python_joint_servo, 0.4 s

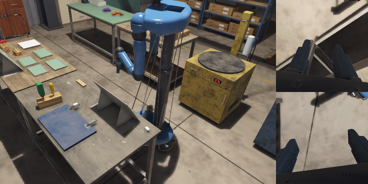R joints 74 4 100 0 -104 -74, 184 -581 38, 0 0 -100, 0 100 0, 94. L joints -30 -9 127 0 -112 47, 341 65 114, 9 -5 -99, -30 95 -8, 44. Torso joints 768. Base. Camera -485 1679 1166, 28 -76 -59, -92 -38 4
right.servo_j([1.292, 0.071, 1.739, 0.000, -1.810, -1.292])
right.gripper.move(0.094)
left.servo_j([-0.523, -0.155, 2.221, 0.000, -1.959, 0.829])
left.gripper.move(0.044)
torso.move(0.768)
base.move(0.000, 0.000, 0.000)

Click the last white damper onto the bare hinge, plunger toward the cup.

right.servo_j([1.291, 0.070, 1.740, 0.000, -1.810, -1.291])
left.servo_j([-0.521, -0.155, 2.220, 0.000, -1.959, 0.827])
base.move(-0.120, 0.053, -0.042)
